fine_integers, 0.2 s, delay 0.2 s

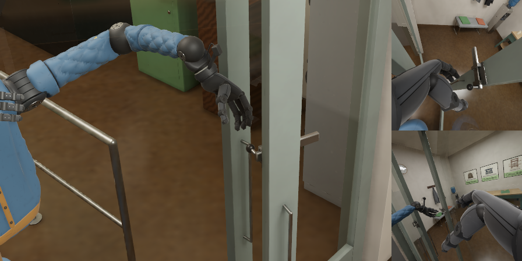R 295 67 1635, 6 86 -51, 94 12 32, 96, tips 17 -13 122, 29 106 123, 6 107 125, -18 107 121. L 566 552 1451, 65 -49 -59, -16 -84 52, 62, tips 17 -8 124, 27 -85 125, 6 -87 125, -16 -85 121. Camera 1538 -482 2415, -60 55 -57, 70 71 -6
29476,6660,163525,-13838,-19049,-11377,9600,1684,-1268,12194,2906,10595,12350,560,10699,12462,-1797,10678,12109,56602,55217,145127,23857,551,9561,6158,1729,-781,12365,2704,-8501,12459,560,-8678,12455,-1604,-8538,12089

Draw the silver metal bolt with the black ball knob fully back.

28874,7090,163712,-13778,-19046,-11386,9600,1682,-1266,12195,2905,10593,12351,560,10697,12462,-1797,10676,12109,58661,56375,143776,23583,1325,9317,4036,1735,-2489,12266,2579,-7438,12461,560,-7971,12458,-1618,-8197,12089
